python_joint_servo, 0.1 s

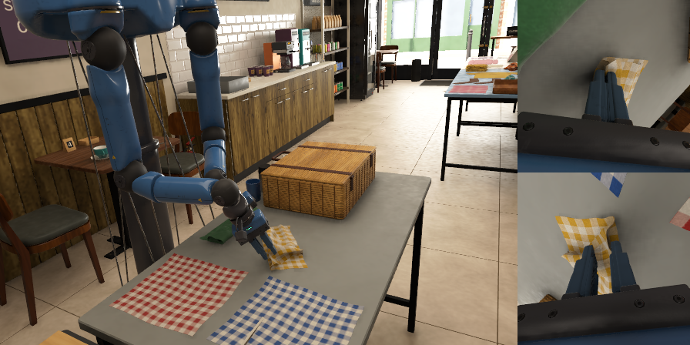R joints -6 -5 98 15 -70 -122, 486 -121 845, 37 28 -89, -72 -51 -46, 20. L joints -55 -7 92 -36 -88 6, 364 43 822, 47 35 -81, 62 52 59, 2. Torso joints 764. Base. Camera 992 -974 1451, -49 80 -34, 87 49 -7
right.servo_j([-0.097, -0.085, 1.710, 0.263, -1.217, -2.137])
right.gripper.move(0.020)
left.servo_j([-0.952, -0.115, 1.612, -0.629, -1.528, 0.107])
left.gripper.move(0.002)
torso.move(0.764)
base.move(0.000, 0.000, 0.000)

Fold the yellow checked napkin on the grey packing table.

right.servo_j([-0.147, -0.049, 1.731, 0.179, -1.323, -1.948])
right.gripper.move(0.017)
left.gripper.move(0.000)
